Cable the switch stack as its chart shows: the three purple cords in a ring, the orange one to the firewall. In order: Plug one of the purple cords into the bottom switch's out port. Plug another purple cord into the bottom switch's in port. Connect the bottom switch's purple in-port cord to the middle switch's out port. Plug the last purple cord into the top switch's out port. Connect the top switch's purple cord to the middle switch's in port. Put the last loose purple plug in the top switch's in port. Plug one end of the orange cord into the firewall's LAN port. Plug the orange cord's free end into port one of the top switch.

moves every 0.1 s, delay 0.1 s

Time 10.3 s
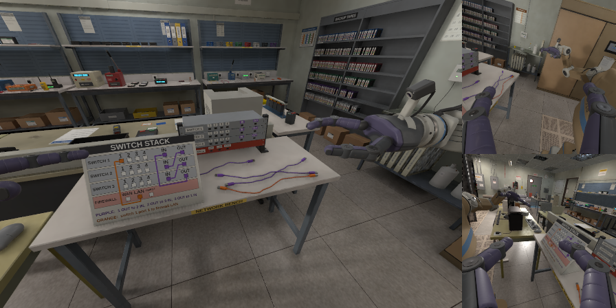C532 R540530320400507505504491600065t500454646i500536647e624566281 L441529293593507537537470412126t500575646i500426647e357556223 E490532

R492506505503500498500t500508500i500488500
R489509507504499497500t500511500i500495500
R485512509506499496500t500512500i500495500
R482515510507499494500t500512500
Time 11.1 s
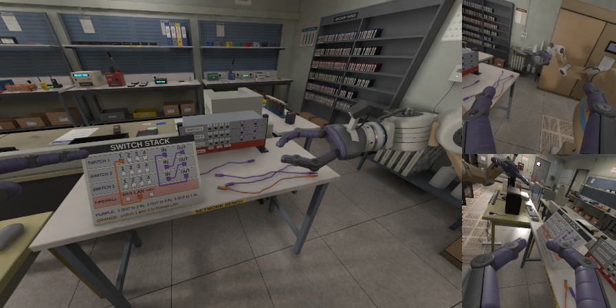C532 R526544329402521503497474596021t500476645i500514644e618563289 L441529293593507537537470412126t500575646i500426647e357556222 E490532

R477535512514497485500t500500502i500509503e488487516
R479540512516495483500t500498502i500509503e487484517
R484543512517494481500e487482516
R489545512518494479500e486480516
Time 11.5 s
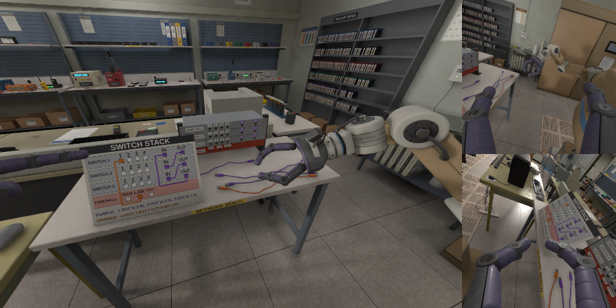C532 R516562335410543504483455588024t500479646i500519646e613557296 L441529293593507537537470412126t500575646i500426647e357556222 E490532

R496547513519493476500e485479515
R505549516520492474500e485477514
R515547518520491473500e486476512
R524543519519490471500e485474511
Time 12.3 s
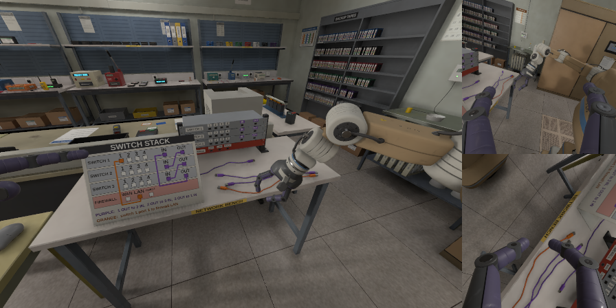C532 R526598350461590520424456547028t500477646i500522647e600536306 L441529293593507537537470412126t500575646i500426647e357556222 E490532

R514486511505502477500e459453503
R522479515507505477500e461452496
R531476516508509479500e466457491
R543480513507515481500e473467490
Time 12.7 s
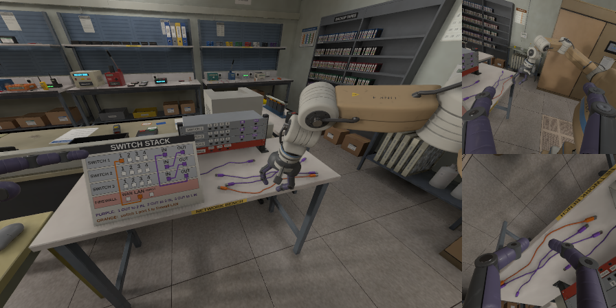C532 R535591357494596529414480548028t500477646i500522647e585515307 L441529293593507537537470412126t500575646i500426647e357556222 E490532

R557490506505522483500e482478492
R564501496503527486500e491490496
R563507488501529488500e497497499
R555509484501526490500e499502501
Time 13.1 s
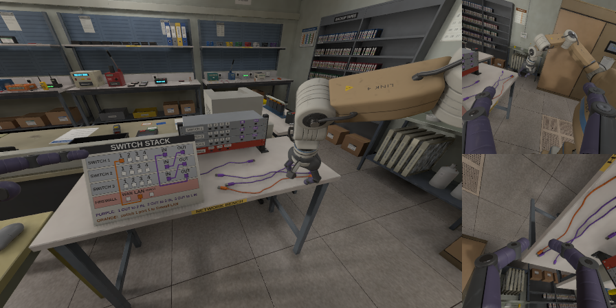C532 R560588358527591531432495574028t500477646i500522647e578504303 L441529293593507537537470412126t500575646i500426647e357556222 E490532

R544507484501521492500e500503502
R533505486501516494500e500503502
R520503491501510496500e498503502
R511502494500505498500
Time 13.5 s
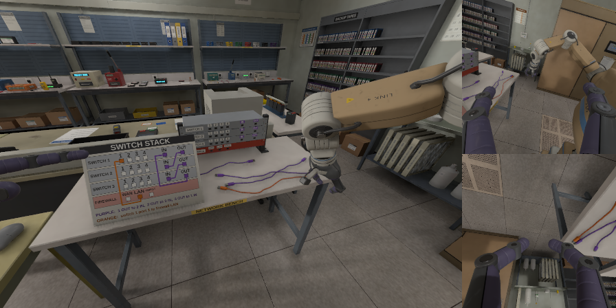C532 R578591352544587522456499590028t500477646i500522647e579505303 L441529293593507537537470412126t500575646i500426647e357556222 E490532

R504500497
hold
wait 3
R501498498
hold
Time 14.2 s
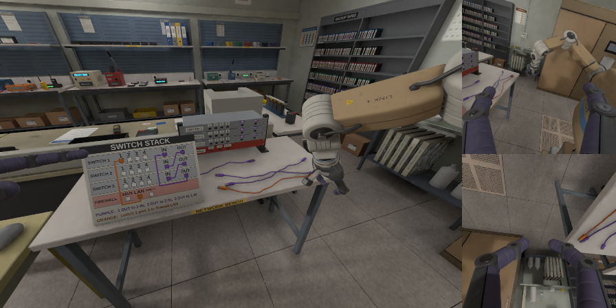C532 R579591352545587521458500591028t500477646i500522647e579505303 L441528293593507537537470412126t500575646i500426647e357556222 E490532

hold
hold
R501498499 L501498499
R501493499e504503504 L501493499e500493500
R501485499e507499506 L501485498e500484499
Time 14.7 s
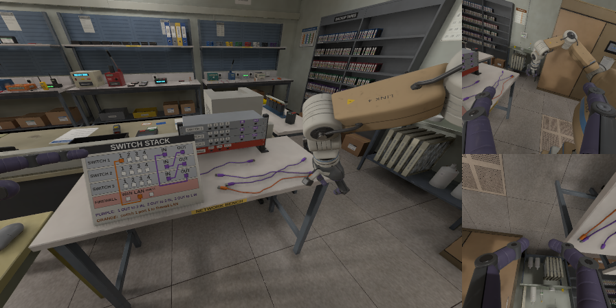C532 R579591351545587521458500591028t500477646i500522647e580505303 L441528293593507537537470412126t500575646i500426647e357556222 E490532

R502479499e503488503 L501478498e500477499
R502474499e499480500 L501473498e500475501
R501473498e498479499 L501473498e500476502
R500476499e497480500 L501476498e500478501
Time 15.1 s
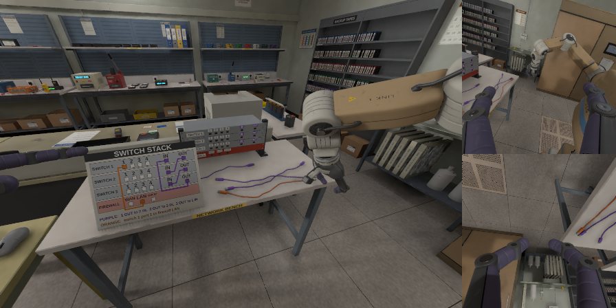C532 R580590352545587521458500591028t500477646i500522647e582509304 L440527294593507537537470412126t500575646i500426647e357556223 E490532

R500480499e497482501 L501479499e500479500
R501480499e497482501 L501480499e500480501
R501480499e498482501 L501480498e500480501
R501479499e498481501 L501479498e500479500
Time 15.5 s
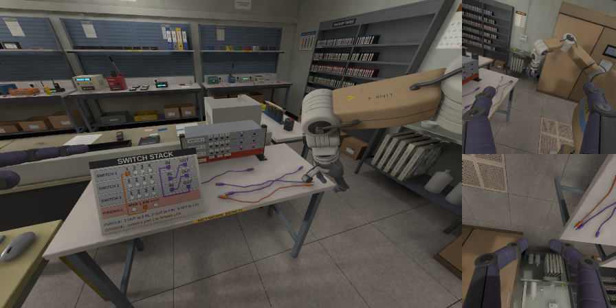C532 R579589353545587521458500591028t500477646i500522647e581508305 L440527295593507537537470412126t500575646i500426647e357555223 E490532

R501479499e498481501 L501479498e500479500
R501481499e498482502 L501481499e500479499
R501488499e498487503 L501488499e500483497
Le500492498
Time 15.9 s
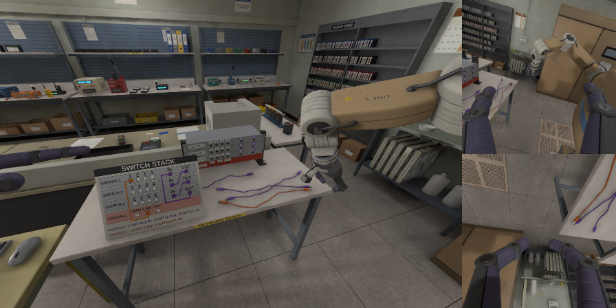C532 R579591354545587521458500591028t500477646i500522647e581509305 L440528295593507537537470412126t500575646i500426647e357555223 E490532

hold
hold
hold
hold
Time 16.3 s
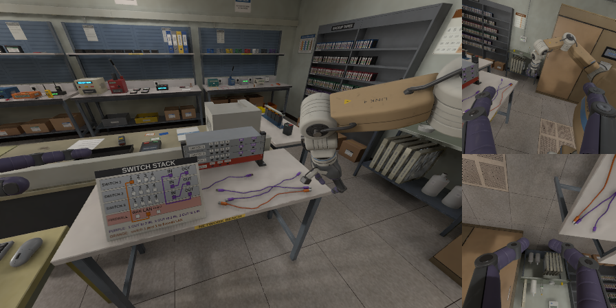C532 R579592354545587521458500591028t500477646i500522647e581509306 L440529295593507537537470412126t500575646i500426647e357554222 E490532

hold
B503501501
B508502501
B513503502
B517504503
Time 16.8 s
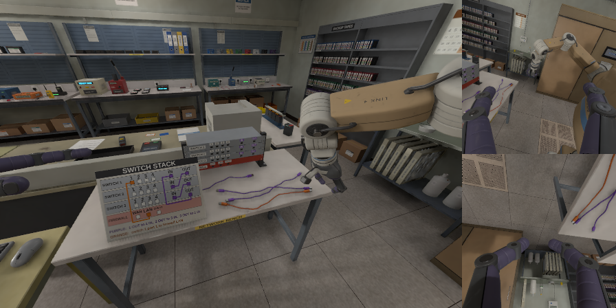C532 R579592354545587521458500591028t500477646i500522647e581509307 L440529295593507537537470412126t500575646i500426647e356554223 E490532

R501499499 L501498499 B521505504
B525505505
B529506506
B533507506
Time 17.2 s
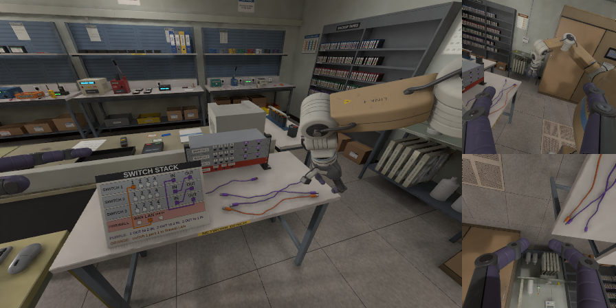C532 R579592354545587521458500591028t500477646i500522647e581509306 L440529295593507537537470412126t500575646i500426647e357554223 E490532

B536508506
B540509507
B541510508
B543510508
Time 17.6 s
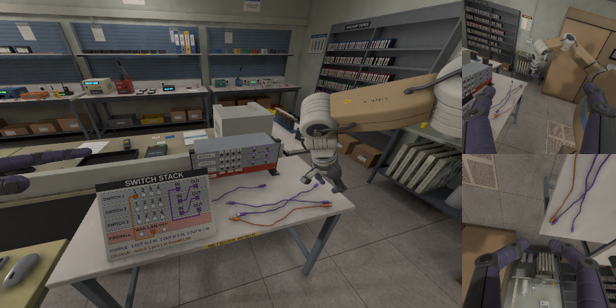C532 R579592354545587521458500591028t500477646i500522647e581509306 L440529295593507537537470412126t500575646i500426647e356554222 E490532

B544510508
B546511508
B546511508
B546511509
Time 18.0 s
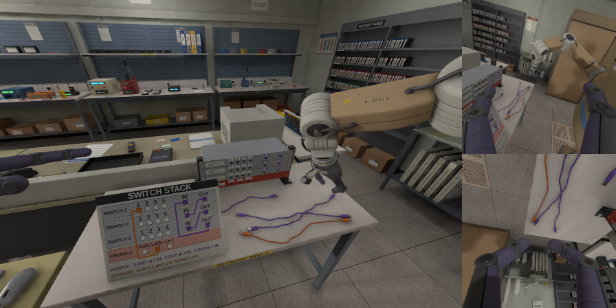C532 R579592354545587521458500591028t500477646i500522647e581509306 L440529295593507537537470412126t500575646i500426647e356554222 E490532

B545510509
B544510508
B542510507
B541509507
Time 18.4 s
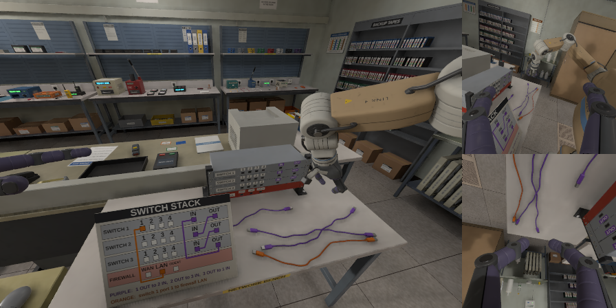C532 R579592353545587521458500591028t500477646i500522647e581509305 L440529295593507537537470412126t500575646i500426647e357554222 E490532

B538508507
B534508507
B531508506
B528506505
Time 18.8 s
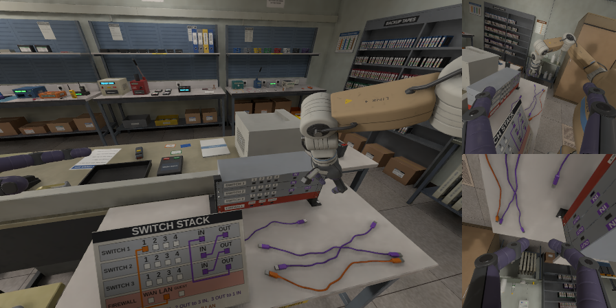C532 R579592353545587520458500591028t500477646i500522647e581508305 L440529295593507537537470412126t500575646i500426647e357554221 E490532

B523505504
B519505504
B515504503
B511502502
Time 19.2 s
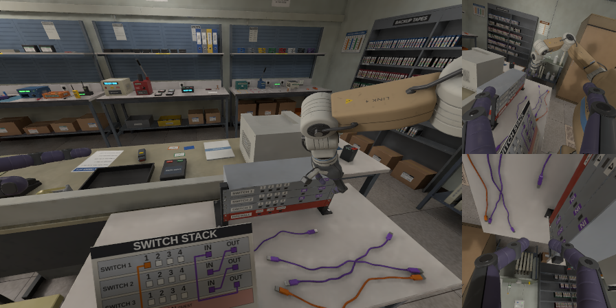C532 R579592353545587521458500591028t500477646i500522647e582508305 L440529295593507537537470412126t500575646i500426647e357554221 E490532

hold
hold
hold
hold
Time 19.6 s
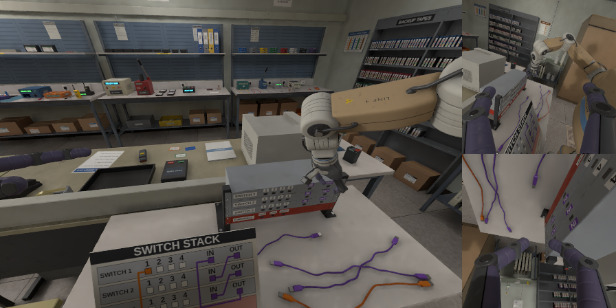C532 R579592353545587521458500591028t500477646i500522647e582508305 L441529295593507537537470412126t500575646i500426647e357554221 E490532

hold
hold
hold
hold
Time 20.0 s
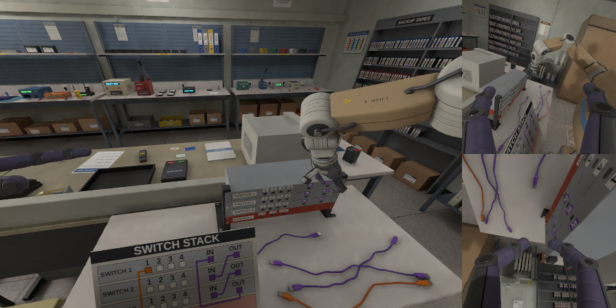C532 R579592353545587521458500591028t500477646i500522647e581509306 L440529295593507537537470412126t500575646i500426647e357554222 E490532

R501503498
R501509498e496503502
R502517498e494504503
R502524497e495510506
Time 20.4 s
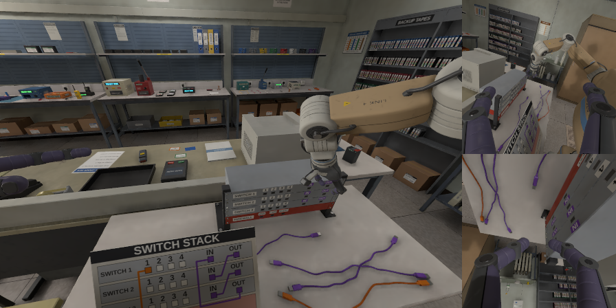C532 R579594353545587521458500591028t500477646i500522647e581509306 L440529295593507537537470412126t500575646i500426647e357554222 E490532

R502532496e497517509
R502538496
R502540496
R501540496500501500500
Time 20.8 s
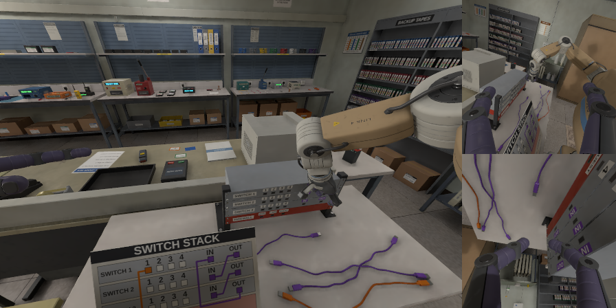C532 R580607352546587520458500591028t500477646i500522647e580516309 L440529295593507537537470412126t500575646i500426647e357554222 E490532

R501540496
R502540496501500501500
R502539495501500501500e502535506
R502539495e502539505
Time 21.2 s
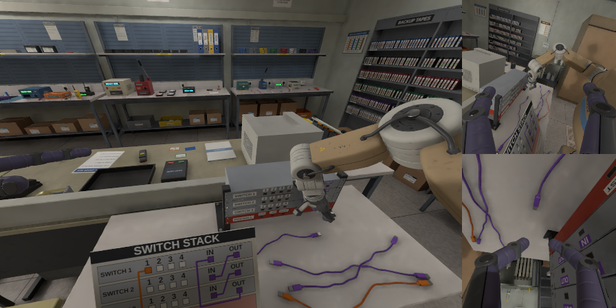C532 R580626351546587520459500591028t500477646i500522647e578528313 L440529295593507537537470412126t500575646i500426647e357554222 E490532

R502534497e499533504
R502528497
R501519497
R501511498
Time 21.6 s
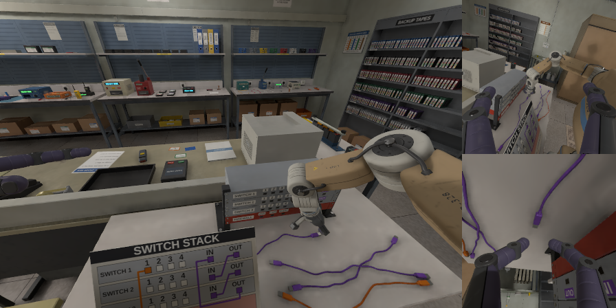C532 R580641350546587520460500591028t500477646i500522647e578542314 L440529295593507537537470412126t500575646i500426647e357554222 E490532

R501505499
hold
hold
hold
hold
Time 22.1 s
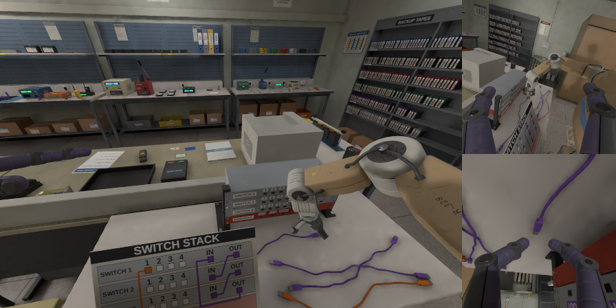C532 R580644350546587520459500591028t500477646i500522647e578544314 L440529295593507537537470412126t500575646i500426647e357554222 E490532

R501502499e500508500
R502506499500501500500e502513499
R504511499e501517499
R505514500
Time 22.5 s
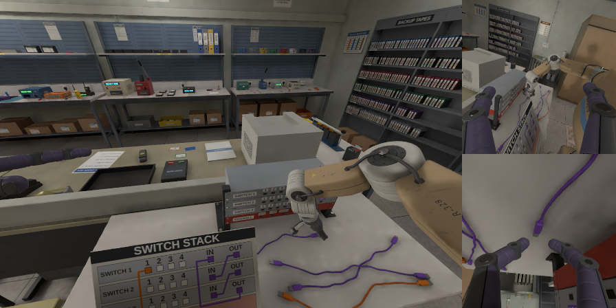C532 R581646350546587520460500592028t500477646i500522647e579547314 L440529295593507537537470412126t500575646i500426647e357554222 E490532

R504513500
R503512499
R502508499e501511498
R502504499e503510498
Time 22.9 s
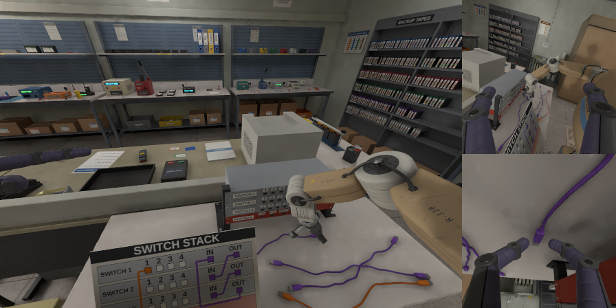C532 R582652350546587520460500592028t500477646i500522647e578552314 L440529295593507537537470412126t500575646i500426647e357554222 E490532

R502501499
hold
hold
R501500499
R501501500
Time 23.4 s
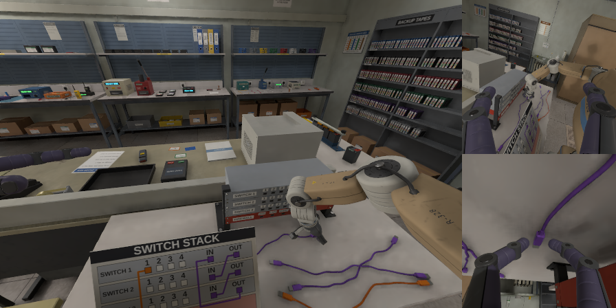C532 R582653350546587520460500592028t500477646i500522647e579554313 L440529295593507537537470412126t500575646i500426647e357554222 E490532

R502503500
R502503499
R502503499
R501502499
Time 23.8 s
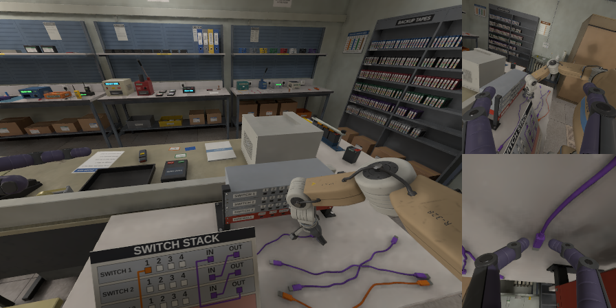C532 R583655350546587520460500592028t500477646i500522647e579555313 L440529295593507537537470412126t500575646i500426647e357554222 E490532

R501501499
hold
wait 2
R502500500
R503500500500501500500
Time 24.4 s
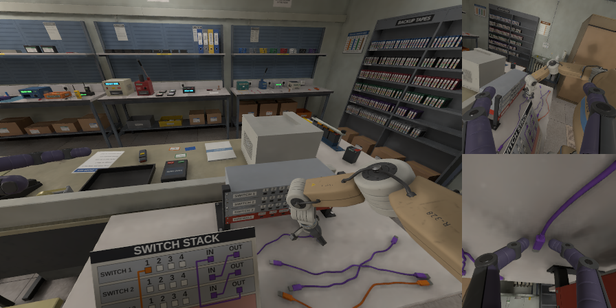C532 R583656350546587520460500592028t500477646i500522647e579556313 L440529295593507537537470412126t500575646i500426647e357554222 E490532

R503500500
hold
Ri500501500
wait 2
Rt500505500i500496500
R501500499
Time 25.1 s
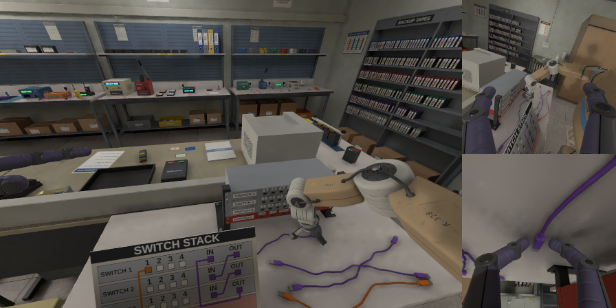C532 R584656351546587519461500592028t500478646i500522646e579556313 L440529295593507537537470412126t500575646i500426647e357554222 E490532

Rt500505500
Rt500505500i500496500
Rt500505500i500496500
Rt500506500i500496500
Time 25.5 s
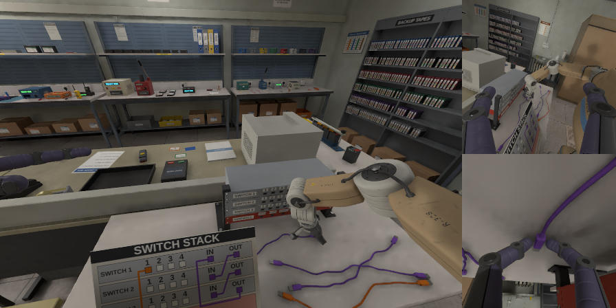C532 R584656351546587519461501592018t500482646i500517646e579556313 L440529295593507537537470412126t500575646i500426647e357554222 E490532

Rt500506500i500496500
Rt500506499i500496500
Rt500502499i500499500
Rt500513494i500482492
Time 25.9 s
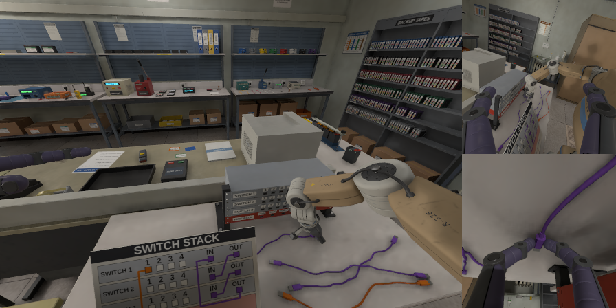C532 R584656351546587519461501592011t500486647i500514647e579556313 L440529295593507537537470412126t500575646i500426647e357554222 E490532

Rt500524487i500467480
Rt500531481i500458470
hold
hold
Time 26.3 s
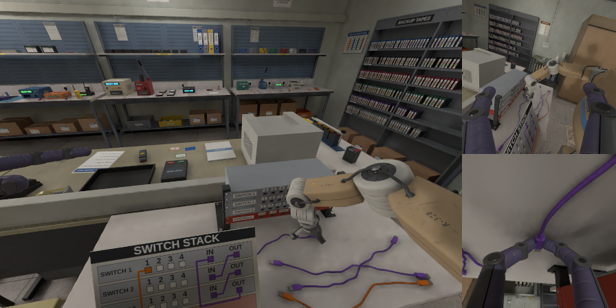C532 R584656351546587519461500592007t500489645i500512645e579556313 L440529295593507537537470412126t500575646i500426647e357554222 E490532

R501496499501499500500
R502491499501498500500
R509486499500495500500t500525486i500465478
R519483498500491500500t500519491i500472486
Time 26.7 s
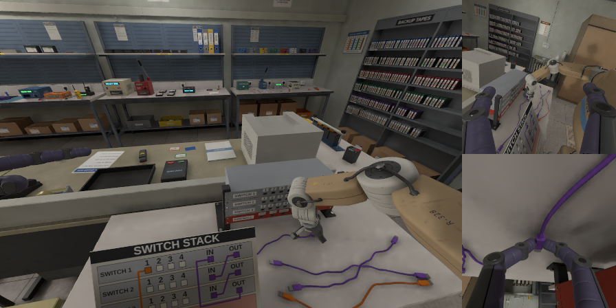C532 R584654351546586521459500591007t500489645i500512645e580555313 L440529295593507537537470412126t500575646i500426647e357554222 E490532

R532482498500485501500t500513494i500480491e548486487
R544483499501480501500e564491475
R553486499501477501500t500517492i500475487e571493462
R559488499501474501500t500516493i500477489e571494449
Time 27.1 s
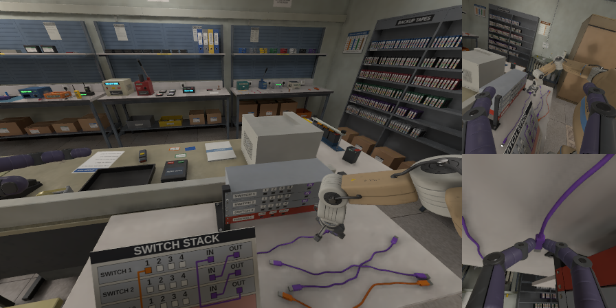C532 R599647351538587532438499578008t500488645i500512646e600549307 L440529295593507537537470412126t500575646i500426647e357554222 E490532

R560488499501473501500t500519491i500473486e562495442
R557487498501473500500t500522489i500469482
R540486499502473500500t500525486i500465478
R520485499502473501500t500527484i500462475
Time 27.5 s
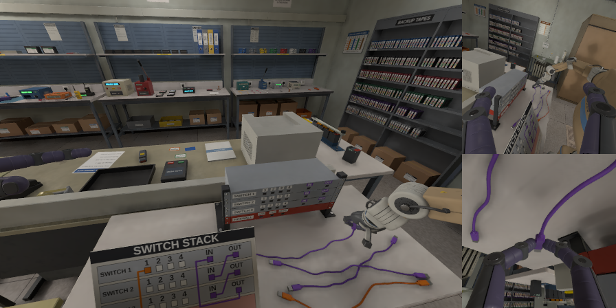C532 R622642351523587545413498548007t500488645i500512646e626547284 L440529295593507537537470412126t500575646i500426647e356554222 E490532

R494483499501472501500t500524487i500465479
R471482500501473501500t500523488i500466480
R457481500500474501500t500518491i500473485
R450481501500474501500t500513494i500480490
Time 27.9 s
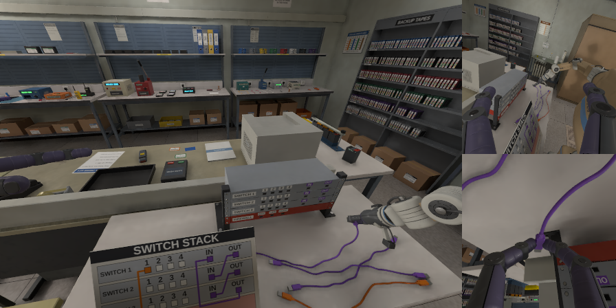C532 R617635352501586551401496509007t500489645i500512646e633545272 L440529295593507537537470412126t500575646i500426647e356554222 E490532

R457485505500478500500t500517492i500475487
R465489510500481500500t500516493i500476488
R478494514500487501500t500514494i500479490
R488497515500491501500
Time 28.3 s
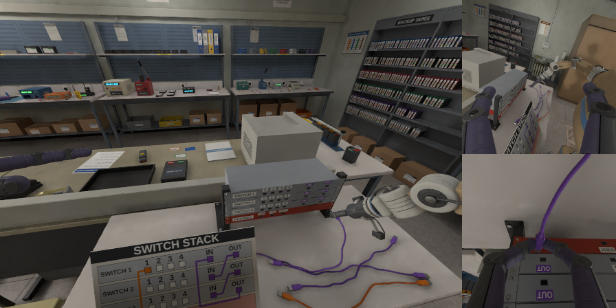C532 R599630355485586549403496478008t500488646i500512646e632544275 L440529295593507537537470412126t500575646i500426647e356554222 E490532

R495498511500495501500
R498499507500497501500
R499499503
hold
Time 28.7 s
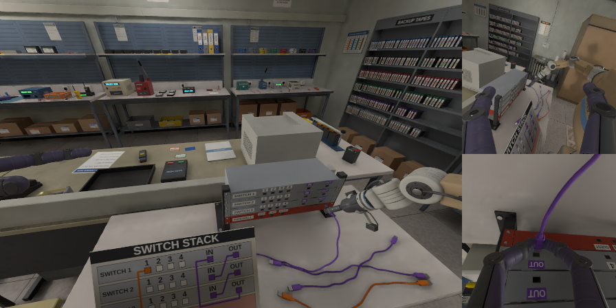C532 R597630360481586547404494471008t500488646i500512646e629544280 L440529295593507537537470412126t500575646i500426647e356554222 E490532

hold
hold
hold
R500498499
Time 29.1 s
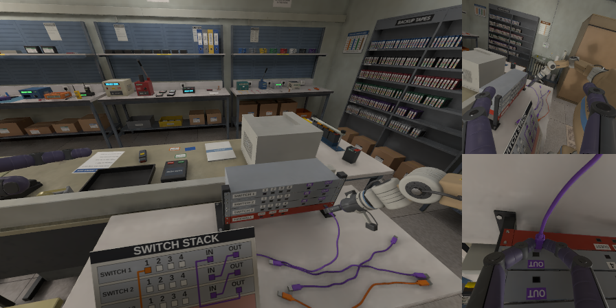C532 R597630360481586547404494471008t500488646i500512646e629544280 L440529295593507537537470412126t500575646i500426647e356554222 E490532

hold
hold
hold
R499498501500501500500
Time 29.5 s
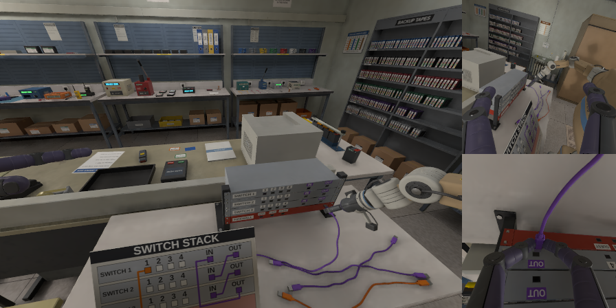C532 R597630360481586547404494471008t500488646i500512646e629544280 L440529295593507537537470412126t500575646i500426647e356554222 E490532

R498498503
R498499505500501500500
R498499506500502501500
R498498506
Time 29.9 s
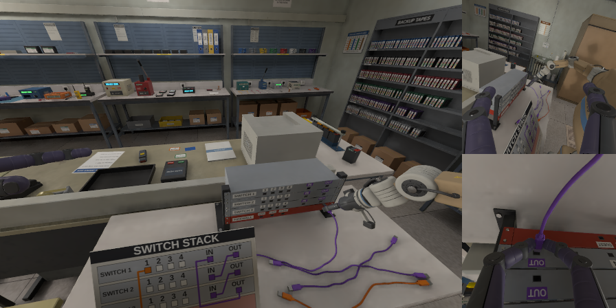C532 R596630362481586548404494473008t500488646i500512646e628544282 L440529295593507537537470412126t500575646i500426647e356554222 E490532

R498498506500501501500
R499499506
R499499505
R499499504
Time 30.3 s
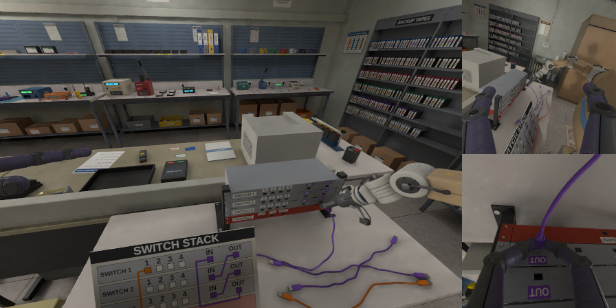C532 R596630365481586548404493474008t500488646i500512646e626544284 L440529295593507537537470412126t500575646i500426647e356554222 E490532

R499498502
hold
Rt500516493i500477489
Rt500519491i500473486
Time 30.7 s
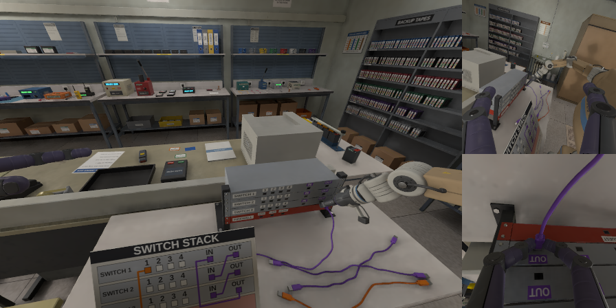C532 R595630366481586548404493474008t500488646i500512646e625544286 L440529295593507537537470412126t500575646i500426647e356554222 E490532

Rt500522488i500469482
Rt500526485i500464477
R499498501t500528483i500461473
R499498502t500529482i500459471
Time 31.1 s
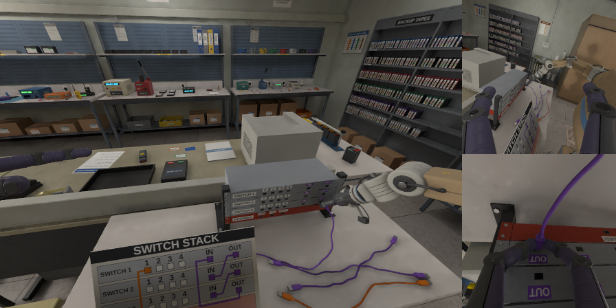C532 R595630366481586548404493474007t500489645i500512645e625544286 L440529295593507537537470412126t500575646i500426647e356554222 E490532

R498499504
R498499506
R497498509
R497498508
